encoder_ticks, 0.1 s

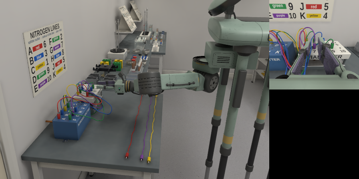R joints -49 102 111 136 6 -84 67, 787 -82 914, 100 -2 -6, -2 -100 0, 22. Torso joints 596. Base. Camera 417 1201 1443, 12 -91 -38, -99 -14 1
1488,3205,3317,3592,2119,1094,2810,22,596,0,0,2048

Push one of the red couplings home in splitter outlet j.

1372,3274,3284,3671,2099,1217,2815,22,596,0,0,2048
